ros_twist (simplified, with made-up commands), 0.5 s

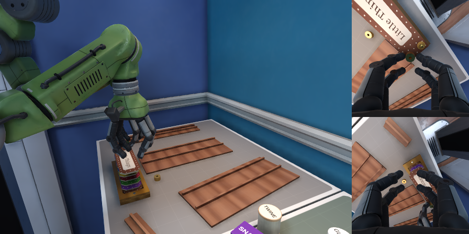R 290 -80 140, 0 0 -100, -88 47 0, 28, tips 18 -22 147, 18 22 147, -18 22 146, -18 -22 147. L 295 100 93, 0 0 -100, -74 67 0, 22, tips 19 19 146, 18 -19 147, -18 -18 146, -18 19 146. Base. Camera 241 -589 386, 30 90 -31, 94 -33 -5

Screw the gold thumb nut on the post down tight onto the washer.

right_twist: {linear: {x: 0.000, y: 0.000, z: 0.000}, angular: {x: 0.00, y: 0.00, z: 0.00}}
right_gripper: {position: 0.028}
right_thumb: {thumb_x: 0.000, thumb_y: 0.000, thumb_z: 0.000}
right_index: {index_x: 0.000, index_y: 0.000, index_z: 0.000}
right_middle: {middle_x: 0.000, middle_y: 0.000, middle_z: 0.000}
right_ring: {ring_x: 0.000, ring_y: 0.000, ring_z: 0.000}
left_twist: {linear: {x: -0.028, y: 0.007, z: 0.001}, angular: {x: 0.00, y: 0.00, z: 1.65}}
left_gripper: {position: 0.022}
left_thumb: {thumb_x: 0.000, thumb_y: 0.000, thumb_z: 0.000}
left_index: {index_x: 0.000, index_y: 0.000, index_z: 0.000}
left_middle: {middle_x: 0.000, middle_y: 0.000, middle_z: 0.000}
left_ring: {ring_x: 0.000, ring_y: 0.000, ring_z: 0.000}
cmd_vel: {linear: {x: 0.000, y: 0.000}, angular: {z: 0.000}}
